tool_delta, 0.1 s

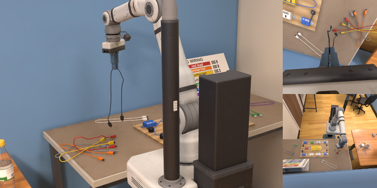R -136 404 1759, 1 100 2, -57 2 -82, 3. Base. Camera 1576, -1 29 96, 100 3 0

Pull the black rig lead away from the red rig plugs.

R489493517500500500502
